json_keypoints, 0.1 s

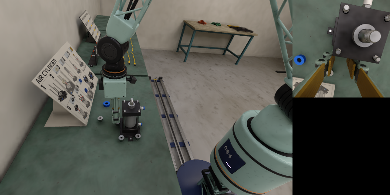R 678 -210 914, 0 0 -100, -5 100 0, 37. Camera 660 254 1433, -19 -74 -64, -98 14 12
{"arm": {"points": [678.5, -210.3, 1034.0, 679.6, -238.9, 914.0, 676.9, -182.0, 913.9]}}

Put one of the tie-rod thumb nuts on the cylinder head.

{"arm": {"points": [674.9, -210.3, 1019.0, 676.0, -238.9, 899.0, 673.3, -182.0, 898.9]}}
